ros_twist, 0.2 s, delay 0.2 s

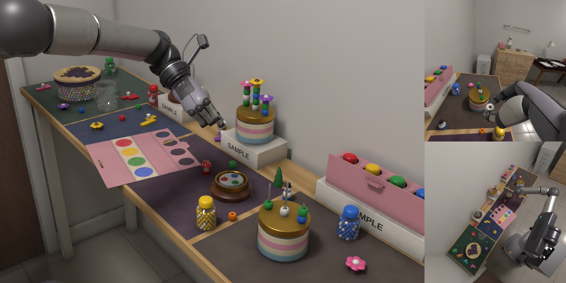R 512 -406 219, 59 -18 -79, -29 -96 0, 5, tips 13 27 104, 13 51 105, 6 38 52, -9 36 47. Base. Camera 130 -1124 609, 40 79 -47, 89 -45 1

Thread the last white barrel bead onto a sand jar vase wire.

twist: {linear: {x: 0.000, y: 0.000, z: 0.000}, angular: {x: 0.00, y: 0.00, z: 0.00}}
gripper: {position: 0.000}
thumb: {thumb_x: 0.000, thumb_y: 0.000, thumb_z: 0.000}
index: {index_x: 0.000, index_y: 0.000, index_z: 0.000}
middle: {middle_x: 0.000, middle_y: 0.000, middle_z: 0.000}
ring: {ring_x: 0.000, ring_y: 0.000, ring_z: 0.000}
cmd_vel: {linear: {x: 0.005, y: -0.013}, angular: {z: -0.19}}
